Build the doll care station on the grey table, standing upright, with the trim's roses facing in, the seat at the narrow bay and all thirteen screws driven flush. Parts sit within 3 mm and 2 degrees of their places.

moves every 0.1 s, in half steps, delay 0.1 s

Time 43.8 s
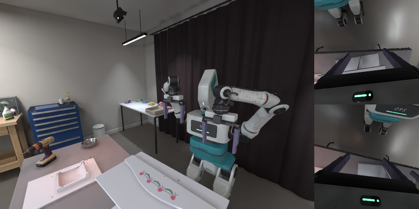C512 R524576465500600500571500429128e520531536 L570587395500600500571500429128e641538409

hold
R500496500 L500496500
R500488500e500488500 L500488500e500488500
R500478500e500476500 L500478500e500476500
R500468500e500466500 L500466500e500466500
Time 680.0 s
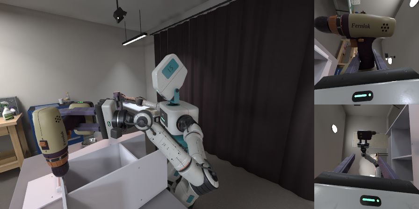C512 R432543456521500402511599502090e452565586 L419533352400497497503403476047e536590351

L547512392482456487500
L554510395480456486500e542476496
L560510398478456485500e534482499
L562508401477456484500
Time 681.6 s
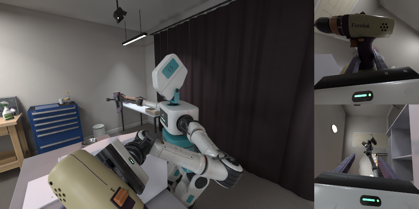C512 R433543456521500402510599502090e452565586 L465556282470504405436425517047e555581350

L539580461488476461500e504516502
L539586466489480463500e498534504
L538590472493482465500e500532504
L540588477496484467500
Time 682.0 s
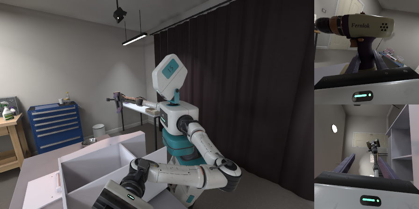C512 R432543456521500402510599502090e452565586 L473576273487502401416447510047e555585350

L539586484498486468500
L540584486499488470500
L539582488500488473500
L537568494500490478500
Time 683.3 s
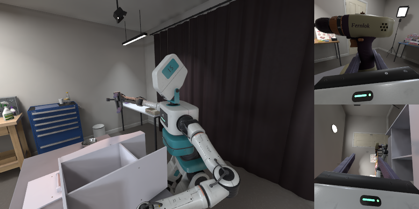C512 R433543456521500402510599502090e452565586 L488613267503505400402479496047e558594353

R503496504 L501486503
R503482504e500478500 L501472503e498482499
R501466503e500460500 L501458503e498466499
R500454504e500454500 L501444503e499452497
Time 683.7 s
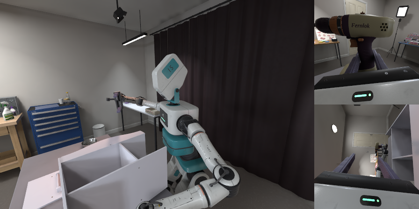C512 R433540456521500402511599502090e453561586 L488610267503504400402480496047e557591353

R502448505e499454497 L500438504e500446496
R502452505e499458497 L500442504e499452497
R500460504e500460500 L501450503e498458499
R500460504e500460500 L501454503e498458499
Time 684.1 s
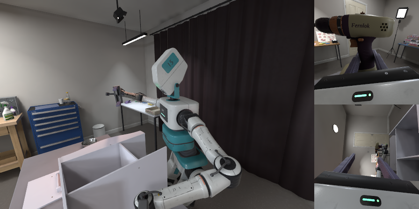C512 R433531456521500402510599502090e453554586 L488601268503504400402480496047e558583352

R501460503e500460500 L501452503497500496500e498458499
R502470505e500466500 L501460503e497464501
R502486505e499480502 L501476503e497480501
hold
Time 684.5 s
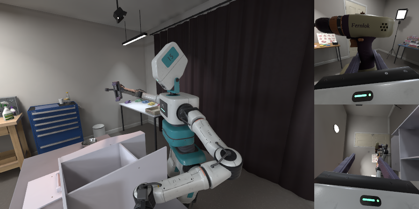C512 R433523456521500402510599502090e453545586 L488593267503504400402481496047e557575353

hold
L499486502499500497500
hold
E501500
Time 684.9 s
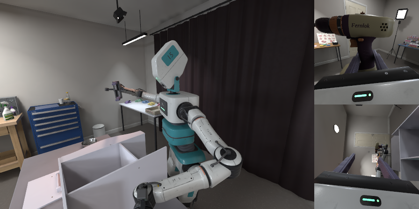C512 R433523456521500402510599502090e453545586 L488593267504504400402481496047e557574353

R501498503 E515497
E542493
E577487
E608481
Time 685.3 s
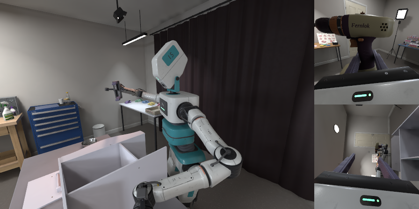C512 R433522456521500402510599502090e453545586 L488593267504504400402481496047e557574353

E628477
E634476
E624478
E601482
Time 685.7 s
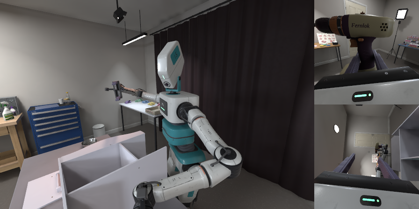C512 R433522456521500402510599502090e453544586 L488593267504504400402481496047e557574353

E566489
hold
hold
hold
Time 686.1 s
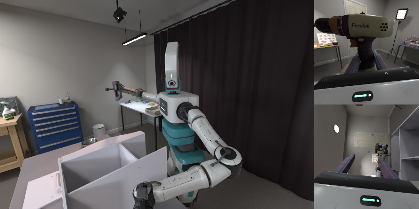C512 R433522456521500402510599502090e453544586 L488593267504504400402481496047e557574353

hold
hold
hold
L501516504
L501546504
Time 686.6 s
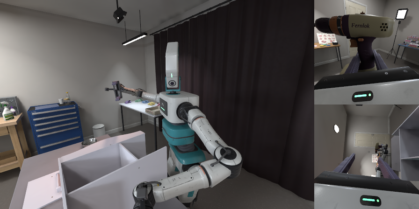C512 R433522456521500402510599502090e453544586 L488594267504504400402481496047e557575353

L499574504
L498584502
L499592504
L499594504
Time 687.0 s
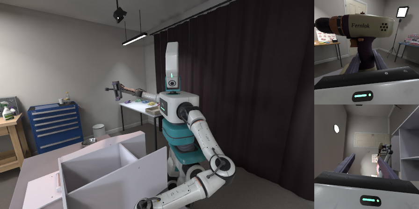C512 R433522456521500402510599502090e453544586 L488612267504504400402481496047e555585356

L499594504
L499592504498500498500
L499584504
L501574504
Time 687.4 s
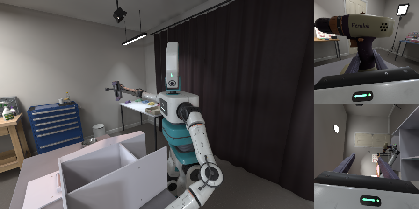C512 R433522456521500402510599502090e453544586 L488634268504503400402480496047e548598363

L501558504
L500548502
L500536502
L500528502
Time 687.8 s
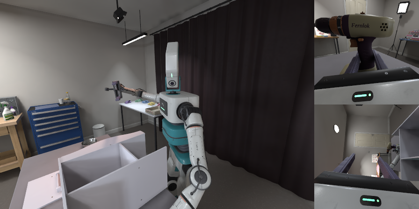C512 R433522456521500402510599502090e453544586 L487649268503503400402480496047e540606369

L500518502
L500510502
L502508502
hold
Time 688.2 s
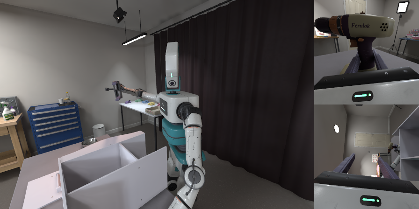C512 R433522457521500402510599502090e453544586 L487653268504502400402482496047e534608372

hold
hold
L500496500500500498500
hold
hold
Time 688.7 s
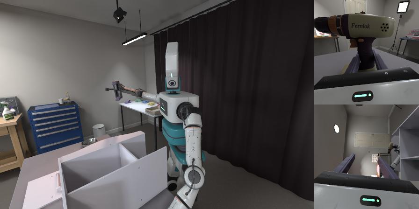C512 R433522456521500402510599502090e453545586 L487653268504502400402481496047e534608372

hold
L500494502
hold
hold
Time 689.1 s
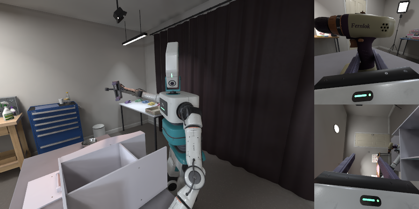C512 R433522456521500402510599502090e453545586 L487653268504502400402481496047e534608372

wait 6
L500498502500500500540
L500498502500500500540
L500498502500500500540
L500500502500500500538
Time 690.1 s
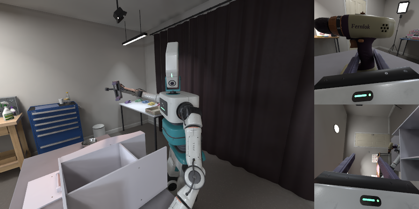C512 R433522456521500402510599502090e453544586 L487652268504502400402481496063e534608372

hold
hold
hold
hold
hold
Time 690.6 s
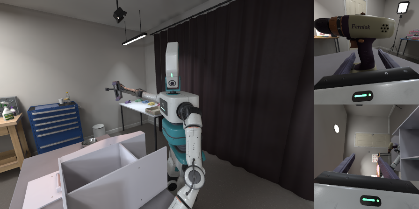C512 R433522456521500402510599502090e453545586 L487652268504502400402481496090e534608372

hold
L498502500502500502500
hold
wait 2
R501496504 L501502528
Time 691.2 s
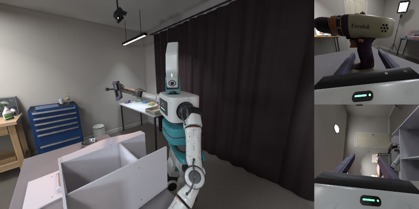C512 R433522456521500402510599502090e453545586 L487653268504503400402481496090e535608372

R501492506502500502500 L502502559
R502490510504500501500 L501496575
R500490512504502501500 L497486578500500500500
R501492516506502501500 L488470579502502500500
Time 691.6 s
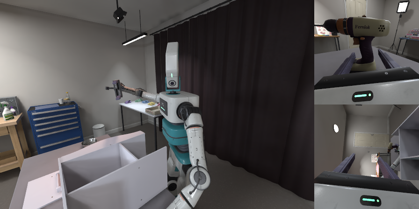C512 R433521458521501402510599504090e453543586 L487653279504503400402481496090e542609372

R503496520506502501500 L475452578504504501500
R503500520508504501500 L460432570512508500500
R502506520508504501500 L448416560520514498500
R502506520506502501500 L441410555528520499500
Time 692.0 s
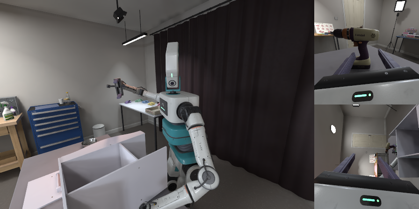C512 R433520462519507402509599508090e456540589 L482643296500509400402481498090e550607370

R503510518506502501500 L437410558535526500500
R503510516506502501500 L437412560540530499500
R502510514506502501500 L438414562546534498500
R500508514 L440418561550538497500
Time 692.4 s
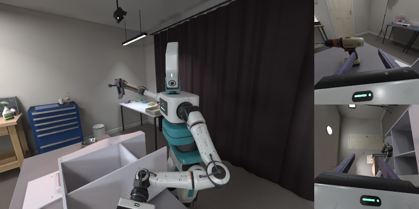C512 R434522466517511402509599513090e459539593 L469624308482534408403480511090e555596362

R500508512504500501500 L442420561550538497500
R502506510504500501500 L449428556544534498500
R502504510504502501500 L458440548541530501500
R502504510 L468454538533524500500
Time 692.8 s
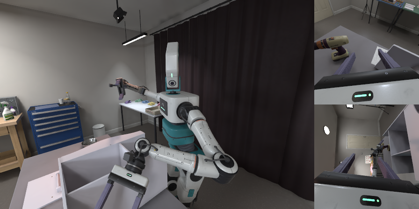C512 R434524468516515402508598516090e460539595 L457607322462564433408475529090e555582355

R501502508504500499500 L478466526522516500500
L488482514512508500500
hold
hold
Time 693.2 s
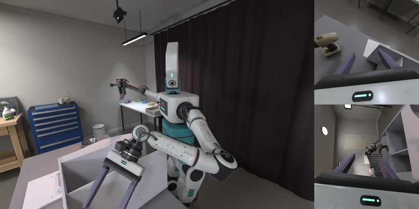C512 R434524470516517403508598519090e461538596 L452599328454574451412469536090e552578353

hold
B501500501
B507500510
B518501527
L499502496 B529501545
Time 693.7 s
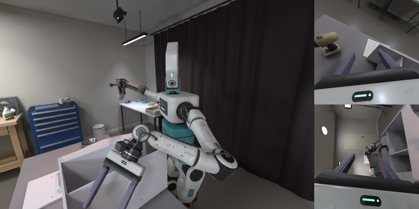C512 R434524469517517403508598519090e459538594 L453599327454574451412469535090e552578353

R495504493500500500500 B537502556
B539502558
L502502500 B536502553
B527501542
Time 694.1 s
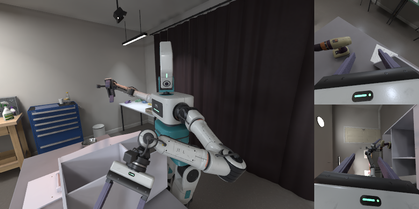C512 R423524444534517407505598520090e422538570 L466600308464574444407469519090e561578352

L502498502 B515500525
L500496502 B501500509
R503496508 L500496504500500500500 B484500505
B467500511
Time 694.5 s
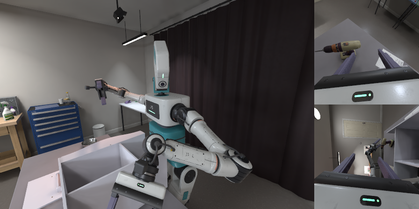C512 R420524435540517410503598520090e415538563 L473600302468574441406469513090e564578352

B456499518
B452499520
R500500500 B456499518
B468500513
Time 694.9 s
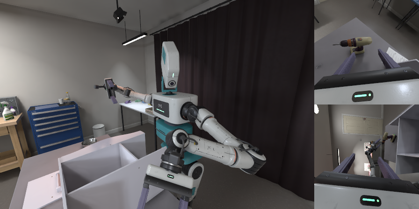C512 R438524439544517412502598520090e426538567 L496599308470574440405469508090e584578362

B485500506
hold
hold
hold
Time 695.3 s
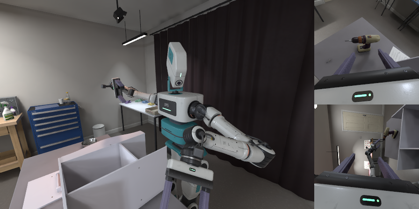C512 R446524441546517413502598520090e432538569 L508600312471574439405469506090e595578368

hold
hold
hold
hold
